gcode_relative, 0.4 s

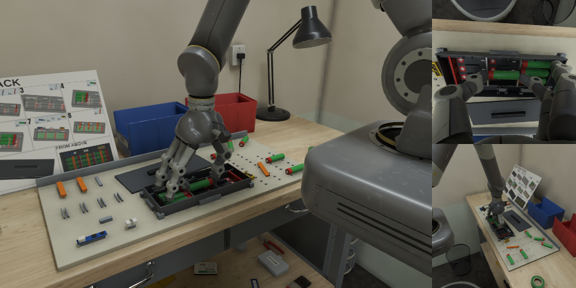R 473 104 57, 0 3 -100, 12 99 3, 61, tips 0 -44 176, 30 96 176, 0 40 178, -30 95 177. Base. Camera -79 515 436, 71 -59 -39, -64 -77 1

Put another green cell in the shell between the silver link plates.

G91 G1 X0.0 Y0.1 Z-1.3 A0.0 B0.0 C0.0 S65.3
M100 (thumb) 0.0 -6.2 0.6
M100 (middle) 0.0 6.3 0.6
